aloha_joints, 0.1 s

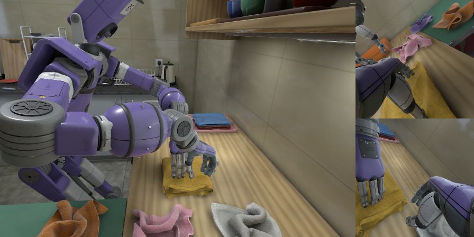R joints 80 83 -65 115 79 -45 4, 466 -309 122, 0 0 -100, 88 48 0, 35, tips 15 22 124, 21 72 125, 4 72 125, -12 72 121. L joints 91 10 -88 91 74 -51 -14, 405 -166 45, 0 -1 -100, 3 100 -1, 96, tips 15 12 123, 21 -105 125, 4 -106 125, -13 -107 122. Torso joints 428. Base. Camera 333 -838 528, 11 92 -38, 99 -10 4
[1.596, 0.177, -1.531, 1.584, 1.294, -0.896, -0.250, 1.00, 0.015, 0.012, 0.123, 0.021, -0.105, 0.125, 0.004, -0.106, 0.125, -0.013, -0.107, 0.122, 1.400, 1.449, -1.141, 2.013, 1.376, -0.778, 0.076, 0.36, 0.015, 0.022, 0.124, 0.021, 0.072, 0.125, 0.004, 0.072, 0.125, -0.012, 0.072, 0.121, 0.428, 0.000, 0.000, 0.000]

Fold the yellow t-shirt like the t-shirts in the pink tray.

[1.582, 0.175, -1.537, 1.569, 1.288, -0.886, -0.262, 1.00, 0.015, 0.012, 0.123, 0.021, -0.106, 0.125, 0.004, -0.105, 0.125, -0.013, -0.107, 0.122, 1.400, 1.448, -1.141, 2.012, 1.377, -0.778, 0.075, 0.36, 0.015, 0.022, 0.125, 0.021, 0.072, 0.125, 0.004, 0.072, 0.126, -0.012, 0.072, 0.121, 0.428, 0.000, 0.000, 0.000]
